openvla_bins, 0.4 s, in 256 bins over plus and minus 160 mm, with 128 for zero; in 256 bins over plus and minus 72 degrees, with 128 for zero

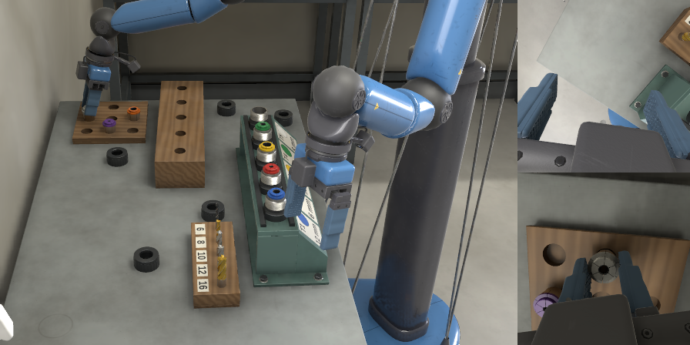R -425 -164 1869, -28 85 44, -35 -52 78, 32. L 82 82 1175, -15 90 42, -50 -43 75, 94. Base. Camera 947, 4 -84 -54

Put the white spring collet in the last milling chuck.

163 101 94 128 125 126 57 128 128 128 128 128 128 255 128 128 128
